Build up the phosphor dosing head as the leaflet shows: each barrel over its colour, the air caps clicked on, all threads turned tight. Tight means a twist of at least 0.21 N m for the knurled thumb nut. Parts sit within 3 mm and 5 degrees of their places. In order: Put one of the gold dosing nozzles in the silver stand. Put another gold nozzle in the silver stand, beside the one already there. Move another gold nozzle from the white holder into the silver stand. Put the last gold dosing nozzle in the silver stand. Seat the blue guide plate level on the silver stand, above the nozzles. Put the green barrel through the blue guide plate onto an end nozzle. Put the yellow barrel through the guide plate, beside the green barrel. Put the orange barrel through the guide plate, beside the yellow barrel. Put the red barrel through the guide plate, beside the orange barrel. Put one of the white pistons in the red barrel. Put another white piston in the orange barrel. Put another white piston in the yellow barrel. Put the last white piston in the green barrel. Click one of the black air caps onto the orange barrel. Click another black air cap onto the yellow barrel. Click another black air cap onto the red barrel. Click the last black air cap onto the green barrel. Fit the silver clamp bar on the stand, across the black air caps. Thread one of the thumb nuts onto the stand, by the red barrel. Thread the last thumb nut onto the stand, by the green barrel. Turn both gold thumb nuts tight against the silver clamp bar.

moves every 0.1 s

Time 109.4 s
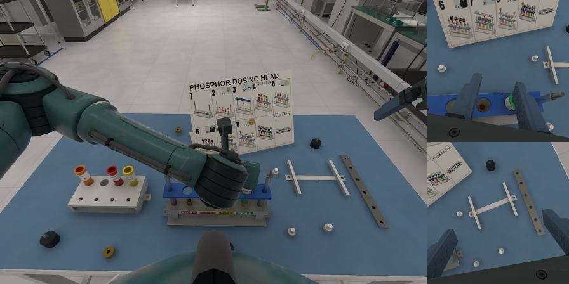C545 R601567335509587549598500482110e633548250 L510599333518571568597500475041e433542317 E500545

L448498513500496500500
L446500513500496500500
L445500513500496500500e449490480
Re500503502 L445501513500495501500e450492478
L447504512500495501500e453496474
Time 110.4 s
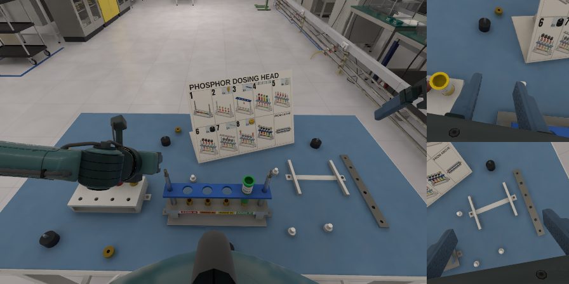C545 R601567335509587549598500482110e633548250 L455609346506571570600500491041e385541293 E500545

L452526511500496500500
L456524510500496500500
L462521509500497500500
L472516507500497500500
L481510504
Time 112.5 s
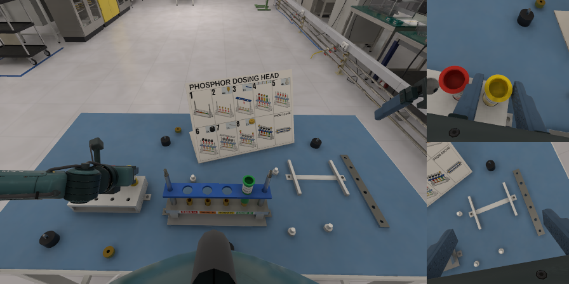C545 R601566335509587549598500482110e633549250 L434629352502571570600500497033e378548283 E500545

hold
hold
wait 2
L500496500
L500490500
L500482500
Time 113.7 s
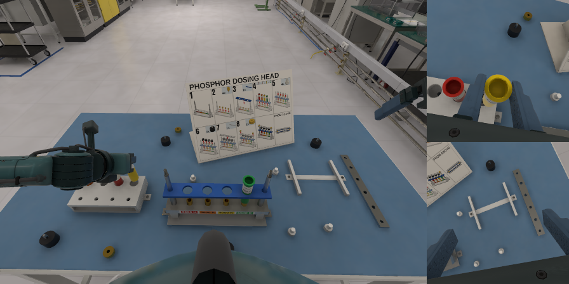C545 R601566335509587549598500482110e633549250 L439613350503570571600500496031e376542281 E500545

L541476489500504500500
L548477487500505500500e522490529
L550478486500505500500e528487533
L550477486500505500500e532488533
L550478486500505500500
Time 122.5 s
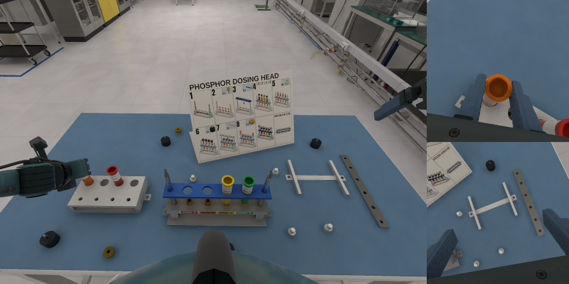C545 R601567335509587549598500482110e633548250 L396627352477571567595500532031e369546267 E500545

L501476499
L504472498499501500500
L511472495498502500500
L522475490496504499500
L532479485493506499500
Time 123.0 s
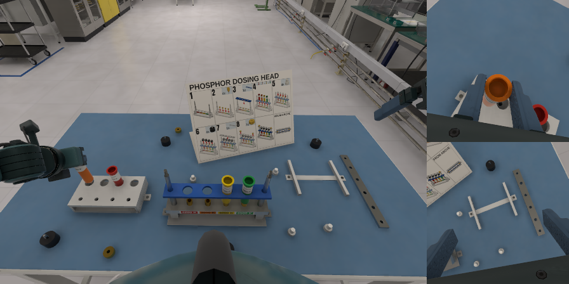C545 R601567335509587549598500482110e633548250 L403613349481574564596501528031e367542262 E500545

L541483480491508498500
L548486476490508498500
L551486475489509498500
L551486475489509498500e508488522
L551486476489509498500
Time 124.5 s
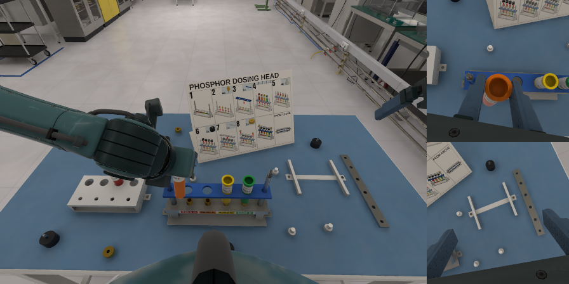C545 R601566335509587549598500482110e633549250 L483592326512582556598500480031e402527305 E500545

L544507513516507496500
L532506510513506497500
L521504506509504498500
L510502504
hold
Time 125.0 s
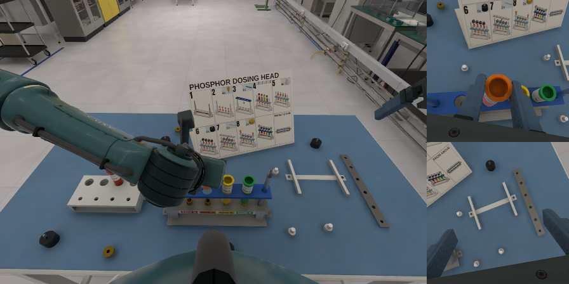C545 R601566335509587549598500482110e633549250 L496594330519571568596500473031e417532313 E500545

hold
hold
hold
L499503500
L499507501
L500514502
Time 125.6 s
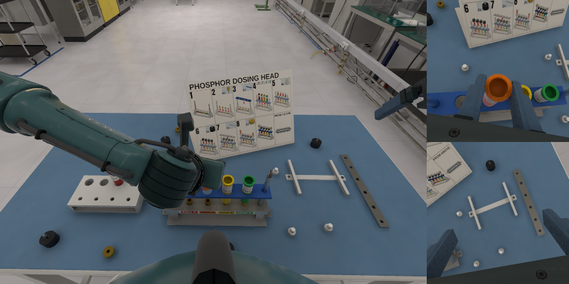C545 R601566335509587549598500482110e633549250 L496597330519571568596500473031e416533313 E500545

L500520501
L500526500
L500529500
L500527500
L499522500
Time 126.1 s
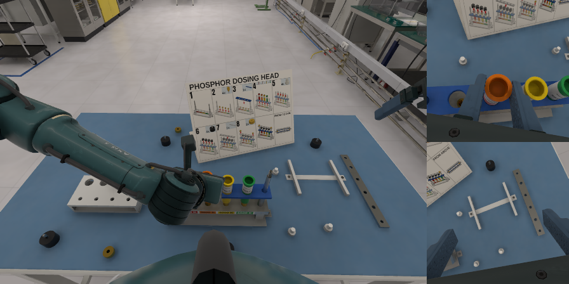C545 R601566335509587549598500482110e633549250 L496610331519571568596500473031e418542314 E500545

L500515500
L499510500
hold
hold
hold
L499503500499500501511
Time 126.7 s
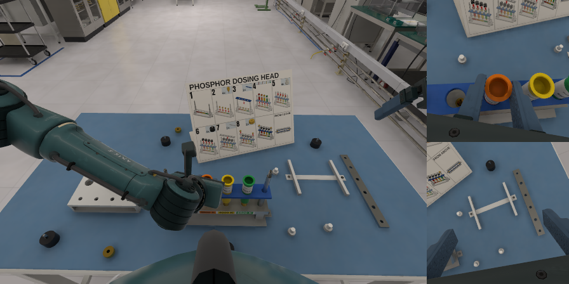C545 R601566335509587549598500482110e633549251 L496613331520570568596499473031e419545314 E500545

hold
hold
hold
hold
L500496500
L500491500
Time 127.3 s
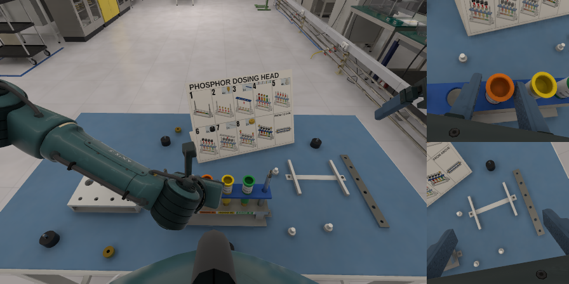C545 R601566335509587549598500482110e633549250 L496613331519571568596500473042e419545314 E500545

L500483500e500485501
L500477500
L495473501500499500500
L486472503500497500500
L475473507500494500500
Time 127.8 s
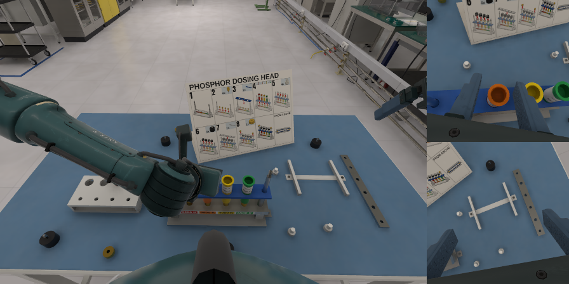C545 R601567335509587549598500482110e633548250 L494603331518571568596500474042e415536313 E500545

L465477510500491500500
L457486513500489500500
L452496514500488500500
L450508514500488500500
L450516514500489500500
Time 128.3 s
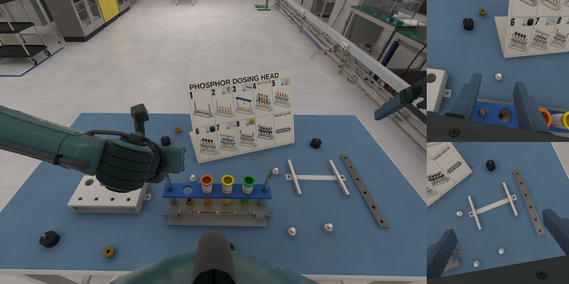C545 R601566335509587549598500482110e633548250 L471596338505571570600500494042e397532303 E500545

L451522514500489500500
L451525514500489500500
L451525514501489500500e479509479
L451525513500489500500e481510479
L451524513500489500500e483509480
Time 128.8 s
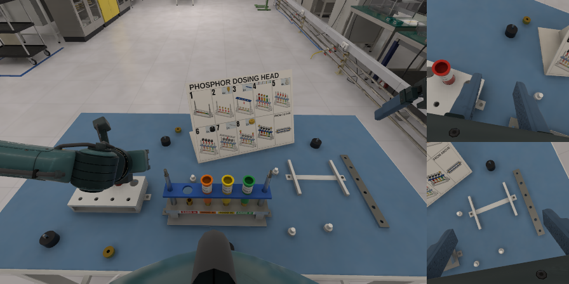C545 R601566335509587549598500482110e633548250 L445609346491571570599500514042e383538291 E500545

L451525513500489500500
L456523512500490500500
L462520510500491500500
L472514508500493501500e492511489
L481509505500496501500
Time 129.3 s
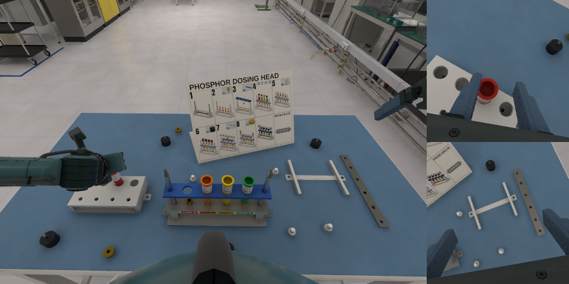C545 R601567335509587549598500482110e633548250 L423620352479571567595500530042e377544283 E500545

L491504502500498500500
hold
hold
hold
L500500500
L500502500
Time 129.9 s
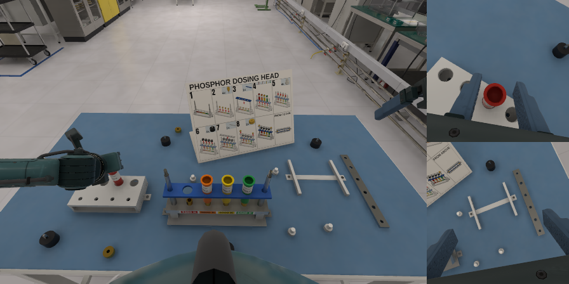C545 R601566335509587549598500482110e633549250 L421621352478571567595500532042e377544282 E500545

L501506499
L501512499
L500517499
L500516500
L501513500
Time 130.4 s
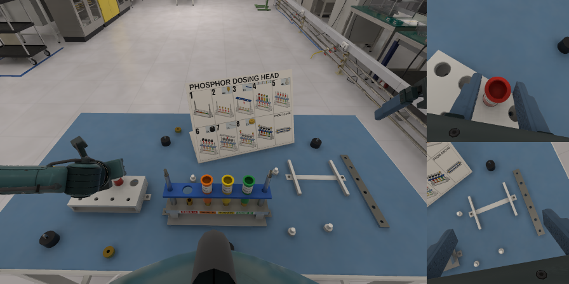C545 R601566335509587549598500482110e633549250 L421628352478571567595500532042e378547284 E500545

L500507500
L500503500
hold
L500500500500500500460
L500500500500500500460
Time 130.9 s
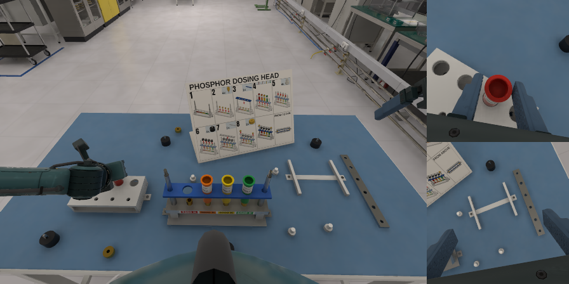C545 R601566335509587549598500482110e633549250 L421629352477571567595500532034e379548284 E500545

L500500500500500500462
hold
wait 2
L500496500
L500491500
L500482500
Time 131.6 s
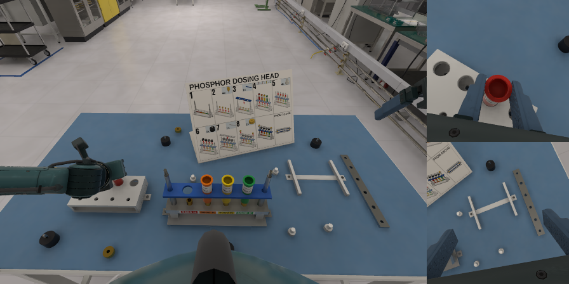C545 R601566335509587549598500482110e633549250 L421627352478571567595500532031e378548284 E500545

L501476499
L505471499500501500500
L511469499500502500500
L522471498500503500500
L534474496500504500500
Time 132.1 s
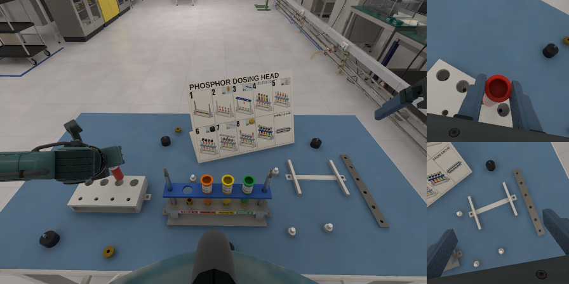C545 R601566335509587549598500482110e633549250 L426613351479571567596500529031e377542282 E500545

L545476495500506500500e516489523
L550477494500507500500e522490528
L552477493500508501500e526489530
L552477491500508500500
L551475490500508500500
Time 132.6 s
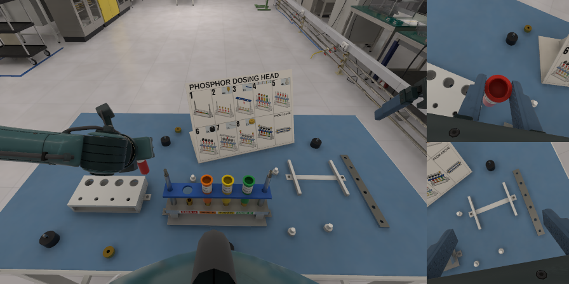C545 R601566335509587549598500482110e633549250 L452600347488571570599500517031e388537296 E500545

L549475487500508500500
L546479482500507500500
L542487478500507500500
L537497476500507500500
L531505475500506500500
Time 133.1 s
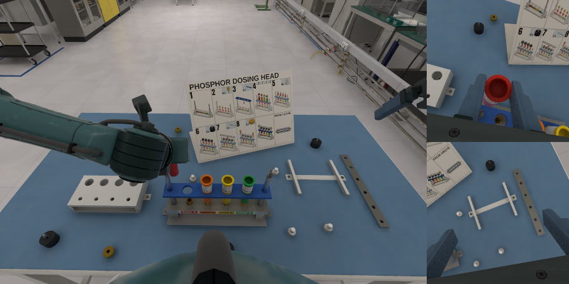C545 R601566335509587549598500482110e633549250 L475591337497571571600501504031e404533307 E500545

L522508479500505500500
L514508486500503499500
L507505493
L502502498500501500500
L500500500
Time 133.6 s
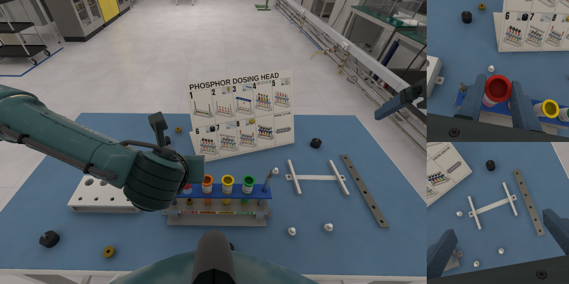C545 R601566335509587549598500482110e633549250 L482594331501571571600500499031e411536311 E500545

hold
hold
L500503501
L500507501
L500514501e502504502
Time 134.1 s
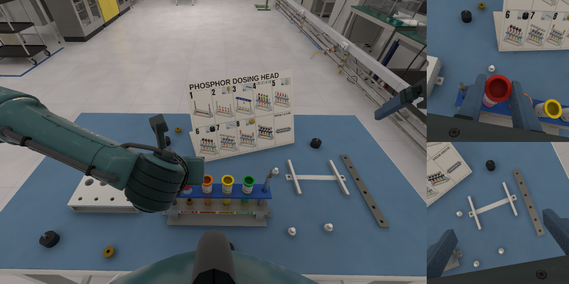C545 R601566335509587549598500482110e633549250 L482597331501571571600500498031e411537311 E500545

Re500500500 L500520501
L500526501
L500529500
L500526500
L500522500
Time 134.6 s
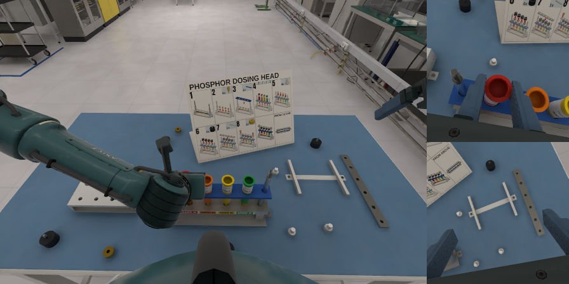C545 R601566335509587549598500482110e633549250 L482610331501570571600500498031e413544312 E500545

L500515500
L500510500
hold
hold
hold
L499503499499500500511
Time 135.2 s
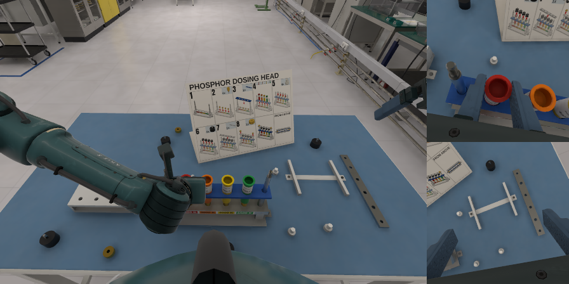C545 R601566335509587549598500482110e633549251 L482613331501570572600500498031e414547312 E500545

hold
L500502500
hold
R499500500500500500460
R494504501500499500460 L500496500
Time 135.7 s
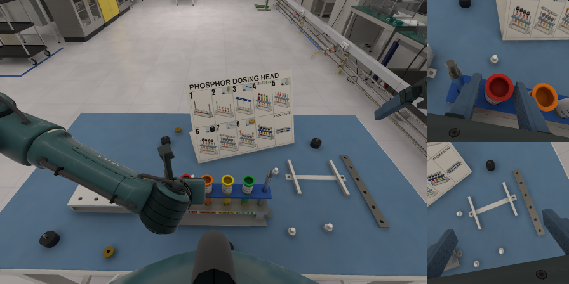C545 R601566335509587549598500482108e633549251 L482614331501570571600500498042e414547312 E500545

R487508503499498500460 L500490500
R477515505498497500460 L500481500
R468521507497496500460 L499473500499499500500
R460526508496496500460 L497466500498498500500
R456528509496495499462 L492463500497498500503
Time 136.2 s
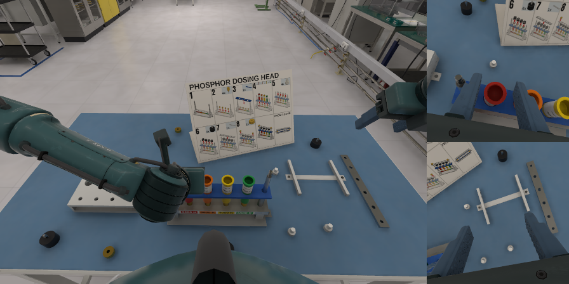C545 R587575338507589546599499487063e628559262 L481602331500571570600500499042e412541312 E500545

R454529510497494499500 L481466501496498500500
R453529510497494500500 L468473502496497500500e465477479
R453530509496495500500 L456482503496497499500
R453530509496495500500 L449489504496497499500
R453530510496495500500 L444493504495497500500
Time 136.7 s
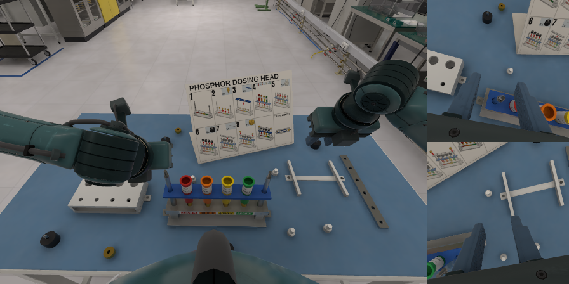C545 R562592344503592540600498498034e614573279 L463591332498577564600499504045e391532298 E500545

R454529510496494500500e467521526 L444493504496497500500
R454529509496494500500 L444493504496497500500
R454529509497494500500 L444493504496497500500
R454528510497495500500 L443492505496496500500
R454529510496495500500 L443493504496496500500
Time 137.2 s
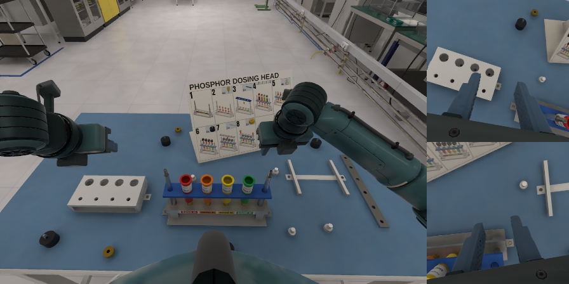C545 R538607349500594533600497508034e597581292 L433586335495582558599500510045e370534268 E500545

R453529510496494500500 L444493504496497500500
R453530509497494500500 L445493504496497500500
R454529509497494500500 L448493504496497500500
R454529509496494500500 L454494503496498500500
R454529510496495500500 L466496503497498500500
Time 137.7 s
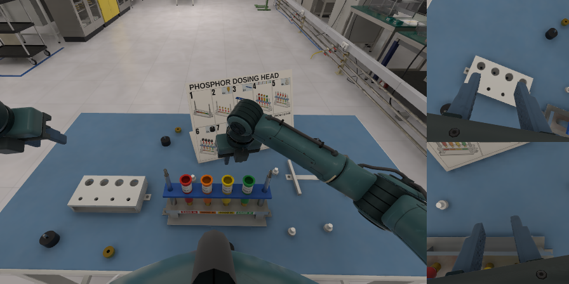C545 R513623354497597526598498519034e576585300 L406583337493586551599500515045e365540249 E500545

R454529510497495501500 L478498502
R454529510497495501500 L490499501
R455529510496494500500
R458526509497495500500
R463523507498496501500
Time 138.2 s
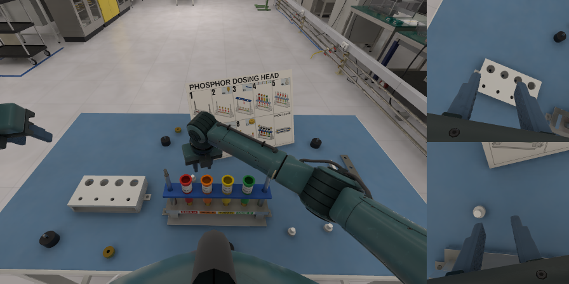C545 R489638360496598519596499528034e551584303 L400582337492586550599500516045e365540246 E500545

R473517506498497501500
R483511504
R492505502500499500500
hold
hold
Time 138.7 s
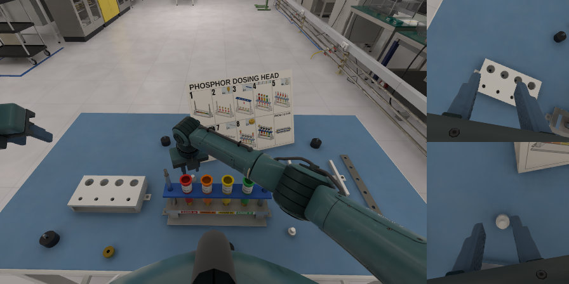C545 R481643361495598517595499532034e540581303 L400582337492586550599500516045e364540246 E500545

hold
R502503499
R504506499499500501500
R504512499
R503516499
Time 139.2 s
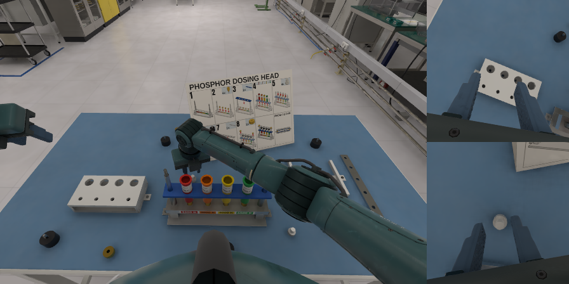C545 R482646361494599516595500532034e541582303 L400582337492586550599500516045e364540246 E500545

R501515499
R500511500
R500506500
hold
hold
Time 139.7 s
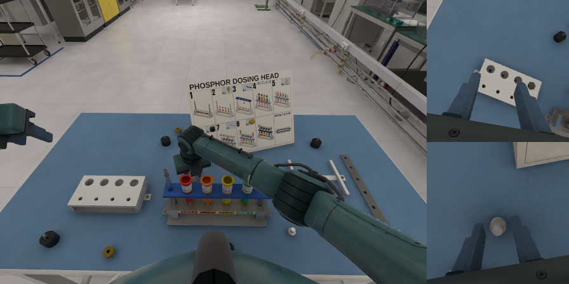C545 R482651361494599516595500532034e540584301 L400582337492586550599500516045e364540246 E500545

R500500500500500500466
hold
hold
hold
hold
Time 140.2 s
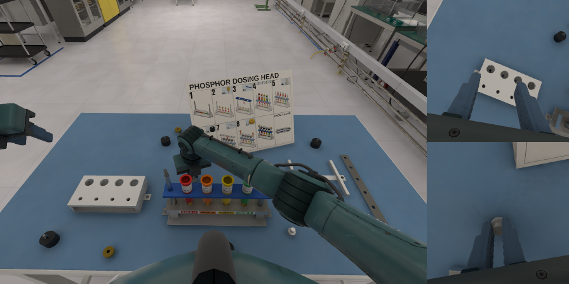C545 R482651361494599516595500532011e540584301 L400582337492586550599500516045e364540246 E500545

hold
hold
hold
R500496500
R500491499
R500481496500499500500
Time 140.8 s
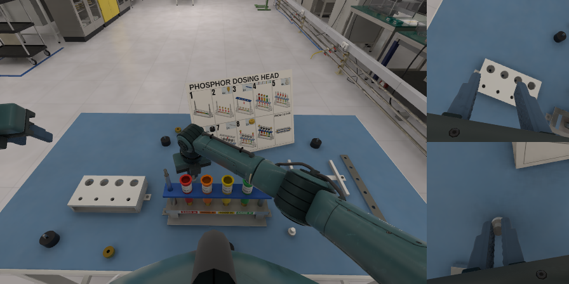C545 R482648360494599516595500532011e541584302 L400582337492586550599500516045e364540246 E500545

R500472492500498500500
R500463486500497500500
R500456481500496500500
R500452478500496500500
R500451477499496499500
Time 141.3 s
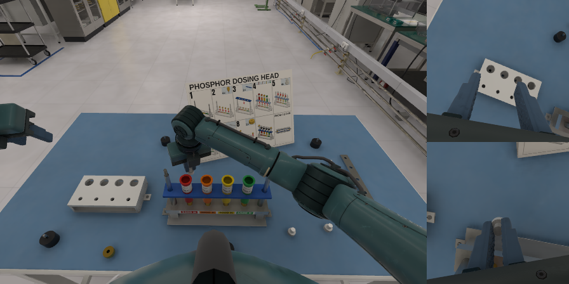C545 R482626352493598517593501538011e550582304 L400582337492586550599500516045e364540246 E500545

R500450476499495499500e505492505
R500450476499495500500e504490506
R500455475500496500500e508482511
R500462474500495499500e511474514
R499476473499495499500e511476512
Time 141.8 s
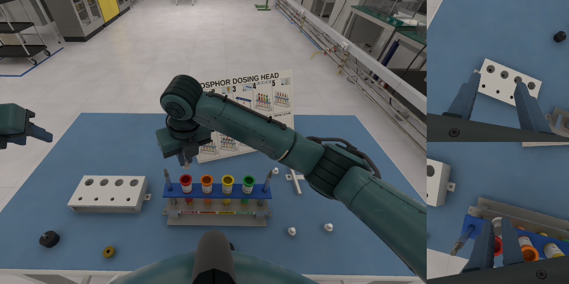C545 R482603338492598516589500546011e554575309 L400582337492586550599500516045e364540246 E500545

R499490474499496500500e510484507
R499501479e508490504
R500505486499499500500e507492503
R500505492499499500500e504495502
hold
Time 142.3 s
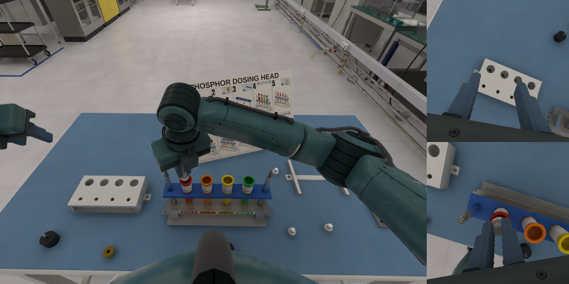C545 R482604330491598515587500549011e558569311 L400582337492586550599500516045e364540246 E500545

hold
hold
R501503501
R502506501
R502511501
R501514501
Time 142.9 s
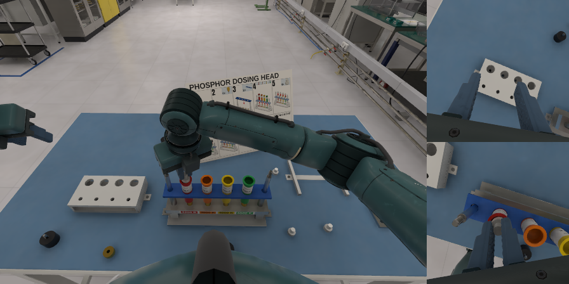C545 R482607330491598515587500549011e559570311 L400582337492586550599500516045e364540246 E500545

R500513500
R500509500
R500504500
hold
hold
R501504500500500500513
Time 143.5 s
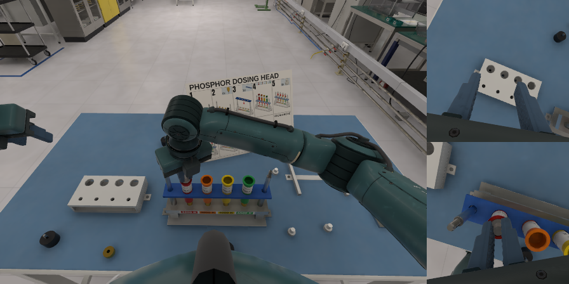C545 R482609331491598515587501549011e559571310 L400582337492586550599500516045e364540246 E500545

hold
hold
hold
R500500501
R500496501
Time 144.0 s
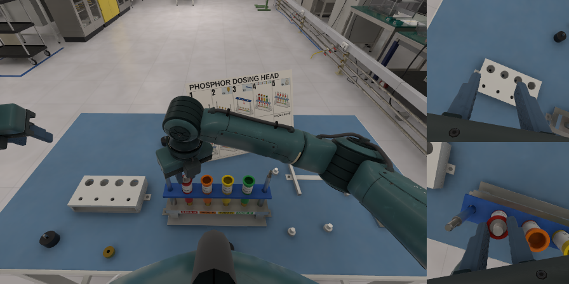C545 R482610330491598515587501549024e560572310 L400582337492586550599500516045e364540246 E500545

R501488501
R502479501
R509477505500501500500
R519481510501503500500
R530492516502507500510 L500500500
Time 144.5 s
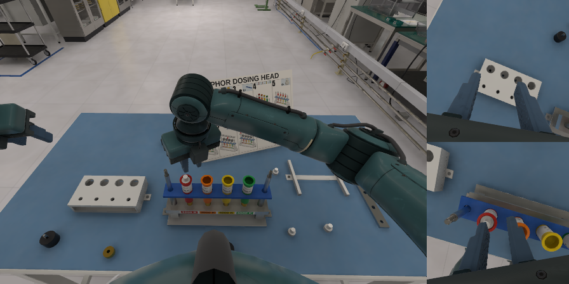C545 R488600333491598516589500546024e563567311 L400582337492586550599500516045e365540246 E500545

R538506520504510501500
R543518523505513501500
R545526523506515501500
R544530524506516502500
R544531523506516502500
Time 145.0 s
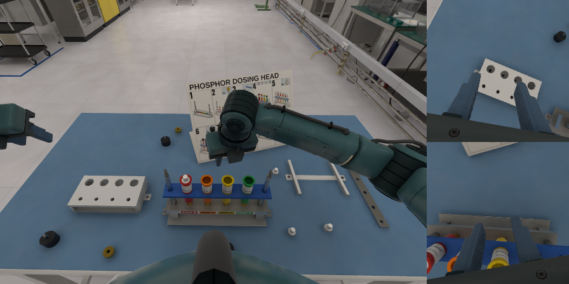C545 R511612345494596528598499522034e582572305 L400582337492586550599500516045e364540246 E500545

R545531524507517501500
R545530524507517501500
R545530523507517501500
R545530523507517500500
R545530523506516499500
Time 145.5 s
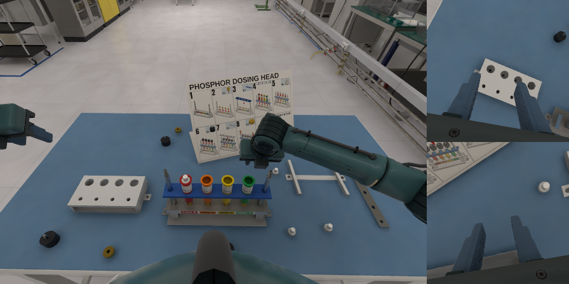C545 R535628358504592540600500491034e595577295 L400582337492586550599500516045e364540246 E500545

R546530523506516499500
R544529522506516499500
R540526520506515499500
R532520516505512499500
R523514511504508499500
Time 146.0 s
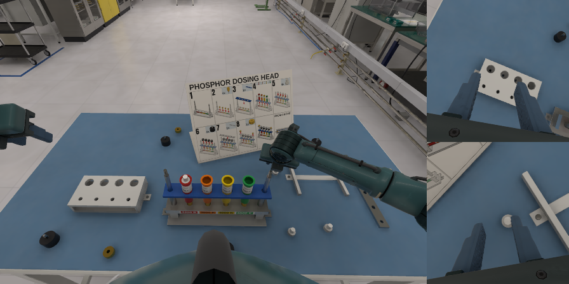C545 R556641367517587545594500466034e599581290 L400582337492586550599500516045e364540246 E500545

R513508507503505500500
R505504502501502500500
hold
hold
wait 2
R501503501
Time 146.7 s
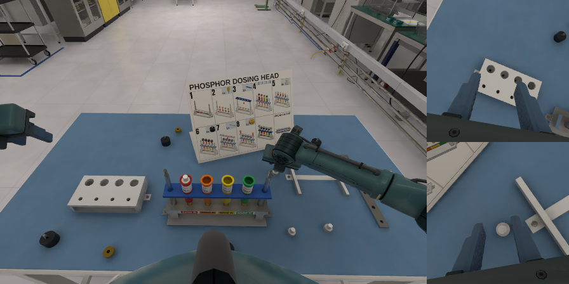C545 R558643368518587546593500463034e599581289 L400582337492586550599500516045e364540246 E500545

R502507501
R502513500
R501516500
R500514500
R500509500
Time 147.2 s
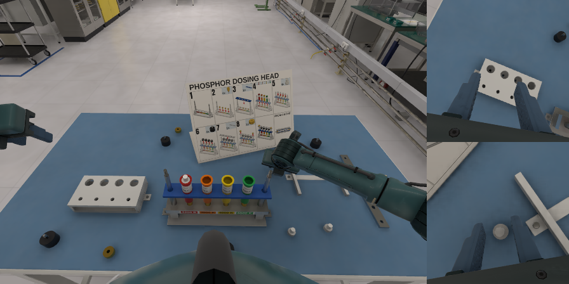C545 R559649369518587546593500463034e598583289 L400582337492586550599500516045e364540246 E500545

R500505500
hold
hold
R501500500500500500466
hold
